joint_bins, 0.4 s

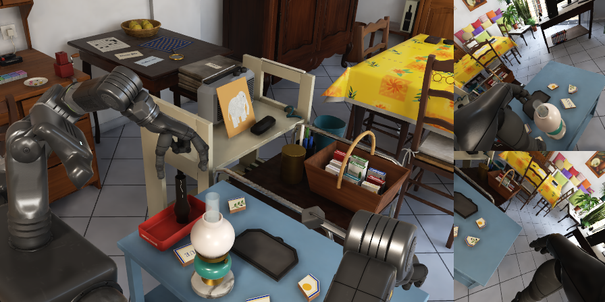R joints 53 114 -14 106 112 -77 9, 361 -483 361, 0 0 -100, 100 0 0, 96, tips 15 -12 123, 21 106 124, 4 106 125, -13 107 122, -28 104 102. L joints 119 29 -64 112 92 -87 65, 402 -4 374, -8 -19 -98, -89 45 -1, 81, tips 15 1 125, 24 -94 126, 6 -94 125, -10 -40 66, -21 -39 60. Torso joints 180. Base. Camera -165 -614 919, 65 55 -51, 65 -76 2

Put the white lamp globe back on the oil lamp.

done
